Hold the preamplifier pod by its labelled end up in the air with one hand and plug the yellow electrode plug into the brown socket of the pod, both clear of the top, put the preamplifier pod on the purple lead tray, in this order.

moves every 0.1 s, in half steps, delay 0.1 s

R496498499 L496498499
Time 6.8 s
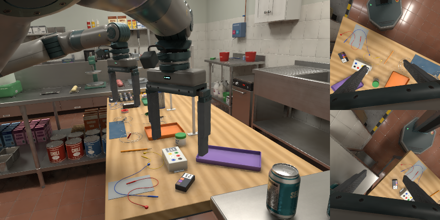C518 R503560373500600500426500568128e474480293 L456560473500600500426500568128e378500507

hold
R498498499
R499500496
R502500491502502501500
R503502487502504501500 L498498500
R504504484505506503500
R505508480503506503500
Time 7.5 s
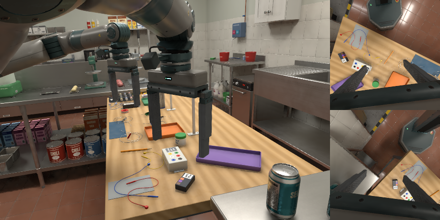C518 R504560372499600501427499568128e474481292 L456560473500600500426500568128e378500507

R507512478505506505500
R508514475506506507500e499530480
R508516475506508509500e500538475
R508520475506508509500e500540477
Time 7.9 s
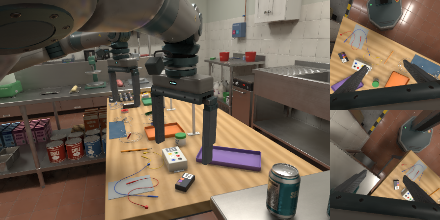C518 R505562368496600504430494571128e474487287 L456560473500600500426500568128e378500507

R506524476506508509500
R505530478509506510500
R505534480509506512500e504564474
R502540485510504514500e509574479
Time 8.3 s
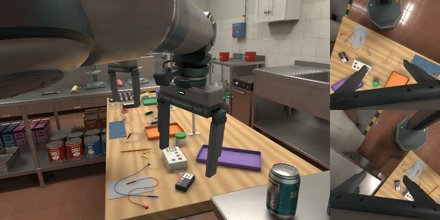C518 R507567364491599509433487573128e474496282 L456560473500600500426500568128e378501507

R499544490510504514500e513580486
R497548497510502516500e514584490
R495550503510500516500e518590497
R492552510510498516500e519594501
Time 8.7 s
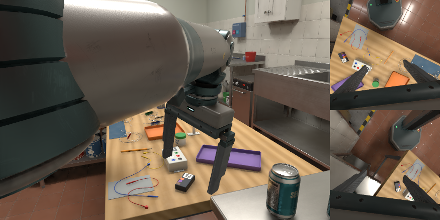C518 R507573363484598514436479574128e474504280 L456560473500600500426500568128e378500507

R491554521511496518500e526598514
R487556530511492518500e530598521
R486556541509490518500e533602531
R482554550508488516500e535598541
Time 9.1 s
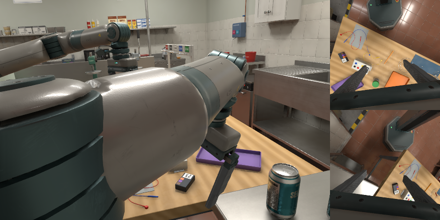C518 R507581365474595520437468571128e477518281 L456560473500600500426500568128e378500507

R480550559508484516500e538590550
R478546568508482514500e541580564
R478540576508478514500e544572573
R476534585505476513500e547564585
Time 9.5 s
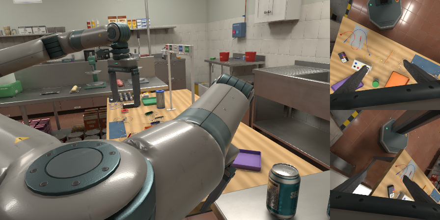C518 R504590374464591522436459564128e483531287 L456560473500600500426500568128e378500507

R475526587505474511500e547556593
R476520591502474508500e546544600
R476512591501472506500e542534601 L496498499
R476506591501470504500e544518608
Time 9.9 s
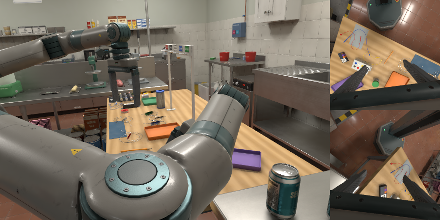C518 R501595387455587519431452554128e490540300 L456560473500600500426500568128e378500507

R478500590498470500500e541510611
R479494588496470499500e541496618
R483490585493470498500e537486619
R485486578491472496500e532476618
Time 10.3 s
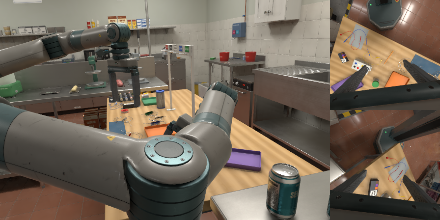C518 R498596402451586511424451542128e496543317 L456560473500600500426500568128e378500507

R488484573488474493500e527466615
R492484564483478492500e523458614
R498486556479482491500e517456613
R504488547475488490500e512452611
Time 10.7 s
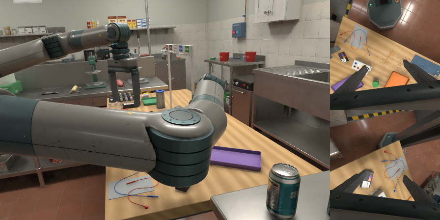C518 R496594415452588496416456533128e502536339 L456560473500600500426500568128e378501507

R509490537472494489500e507444599
R515492527472498487500e504444594
R521490517471502485500e502446586
R526488512471504485500e496446580 Le503502497
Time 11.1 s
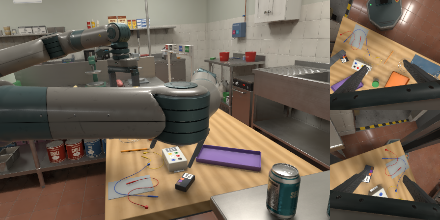C518 R498594420457588483413464535128e503530350 L456560473500600500426500568128e378500507

R527486508473506484500e494450572
R530482505475506484500e492452564
R532478502477506483500e489450561
R531476500479506483500e489456552
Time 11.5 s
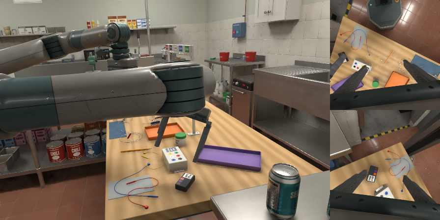C518 R503592422463588470412477541128e502521361 L456560473500600500426500568128e378500507

R529476499481506482500e488458549
R527474499483506484500e488464542
R524476498486506485500e489468536
R522478496488506486500e490472534
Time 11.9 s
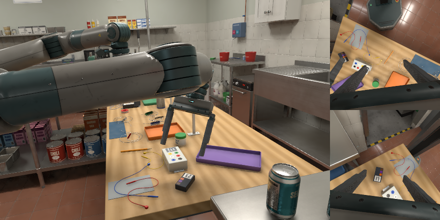C518 R508588422470587461412491547128e500513369 L456560473500600500426500568128e378500507

R518478497491504488500e491476529
R514482497494504491500e492480527
R508486498494502493500e493488520
R504490499
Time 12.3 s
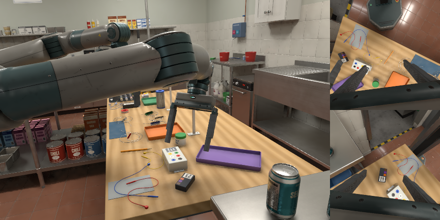C518 R511586422474587458413498549128e499509371 L456560473500600500426500568128e378500507

hold
hold
hold
hold
hold
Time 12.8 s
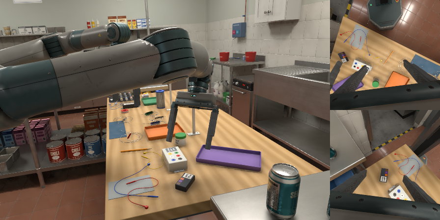C518 R512585421475586456413500550128e499508372 L456560473500600500426500568128e378500507

R496496499
R494494500
hold
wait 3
R496506499500500500460 L509514494503484497460
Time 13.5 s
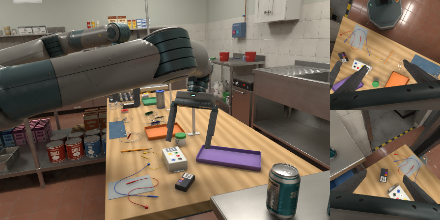C518 R512584421475587456413500550128e499508372 L456560473500600500426500568128e378500507

R496514499500500500460 L520532489505466495460
R496524499500500500460 L531552484509444494460
R498530499500500500476 L535564483511430493460
R498534499 L535570483513420495460
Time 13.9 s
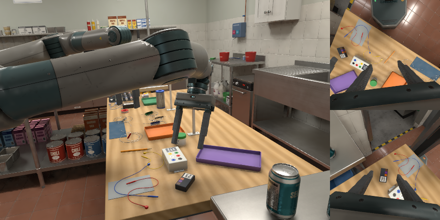C518 R512587421475586456413500550069e499510372 L459565471502600503415500552070e382502504

R498536500 L531570484515416494471
R496540501 L527570485517414496500
R496542501 L525570485518414497500
R496542499 L521570486518414499500
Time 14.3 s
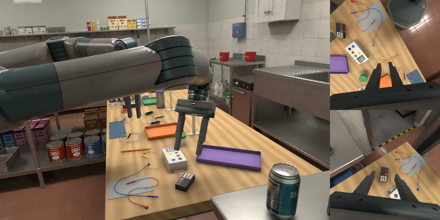C518 R512592421475586456413500550068e499512373 L464575469501599511401499515026e387505499

R498540499 L520572489517414502500
R498538499 L516574490517414502500
R496534499e498516515 L514576492517414504500
R496530501e497516513 L511578493516416506500
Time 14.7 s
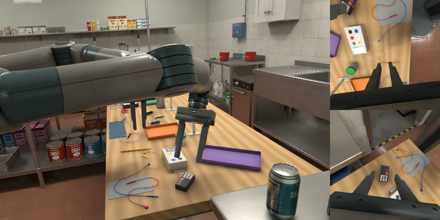C518 R512600421475586456413500550068e500517374 L469589467491598519407499463026e398512487

R496526501e497514511 L509578494514420507500
R498524500 L505578495512430507500
R498520499 L503574495510444506500
R498518500 L501568498505466503500
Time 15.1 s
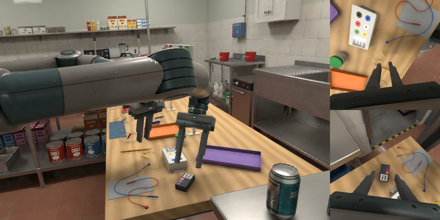C518 R512604421475586456413500550068e500518375 L470600466480596520428499430026e403520478

R496514499 L500560498502482501500
R496510501 L498542499
hold
hold
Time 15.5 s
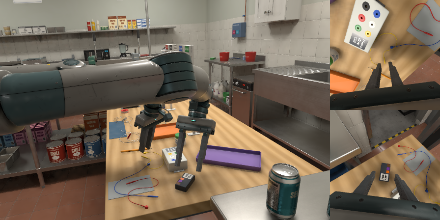C518 R512607421475586456413500550068e500520375 L471610466474595518440499420026e406528472

hold
hold
L496498501
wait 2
L492496500
hold
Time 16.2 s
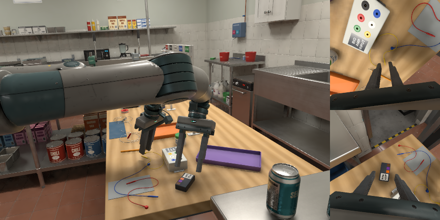C518 R512607422475586456413500550068e500520375 L471611466475595519440500420026e406529472

hold
hold
hold
R497514497 L498510499
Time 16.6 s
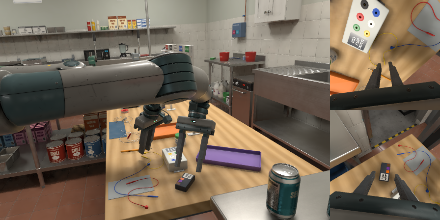C518 R512607422475586456413500550068e500520375 L470611466475595519440500420026e406528473

R497528497 L500524498
R497540497500502500500 L500532498
R498540499 L498532500
R498536500 L496526501
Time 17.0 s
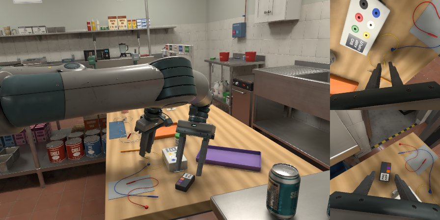C518 R512612421475586456413500550068e500522376 L471615465475595518440499420026e406531472

R496528501 L496520501
R496518501
R496508499
hold
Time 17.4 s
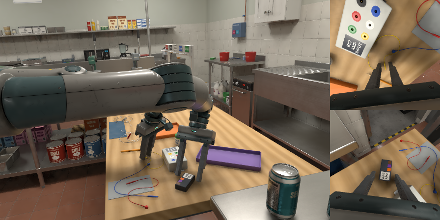C518 R512617421474586457414500550068e499526377 L471618466475595518440499420026e406533471

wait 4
L495498497
hold
hold
hold
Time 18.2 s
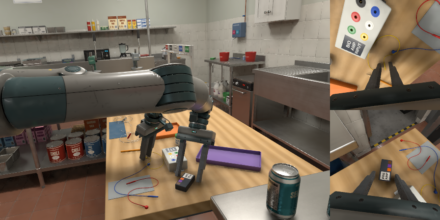C518 R512617421474586457414500550068e499526377 L471618465475595519440500420026e406533471

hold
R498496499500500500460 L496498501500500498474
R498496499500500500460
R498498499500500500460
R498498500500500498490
